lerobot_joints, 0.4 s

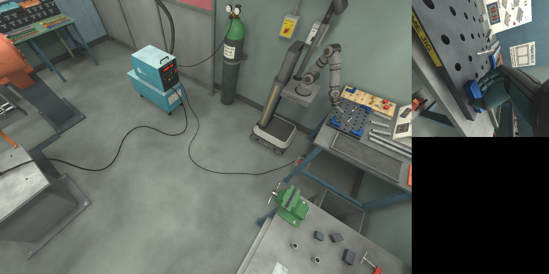R joints 14 2 -22 140 124 11 -169, 392 -211 222, 7 -42 -90, 100 9 4, 30, tips 12 16 104, 16 59 106, 2 59 106. Torso joints 492. Base. Camera 150 -1578 1325, -36 43 -83, 78 62 -2
{"j1.pos": 13.7, "j2.pos": 1.7, "j3.pos": -21.9, "j4.pos": 139.5, "j5.pos": 124.1, "j6.pos": 10.8, "j7.pos": -169.3, "grip.pos": 38, "thumb_x.pos": 12.5, "thumb_y.pos": 15.9, "thumb_z.pos": 104.5, "index_x.pos": 15.6, "index_y.pos": 58.9, "index_z.pos": 105.5, "middle_x.pos": 2.0, "middle_y.pos": 59.1, "middle_z.pos": 105.8, "t1.pos": 492.0, "forward.pos": 0.0, "left.pos": 0.0, "turn_left.pos": 0.0}

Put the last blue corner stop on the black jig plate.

{"j1.pos": 15.9, "j2.pos": -8.5, "j3.pos": -12.2, "j4.pos": 141.9, "j5.pos": 59.8, "j6.pos": 11.0, "j7.pos": -107.7, "grip.pos": 60, "thumb_x.pos": 12.6, "thumb_y.pos": 8.5, "thumb_z.pos": 104.5, "index_x.pos": 17.1, "index_y.pos": 68.5, "index_z.pos": 105.5, "middle_x.pos": 3.0, "middle_y.pos": 70.2, "middle_z.pos": 105.8, "t1.pos": 492.0, "forward.pos": 0.0, "left.pos": 0.2, "turn_left.pos": 0.0}
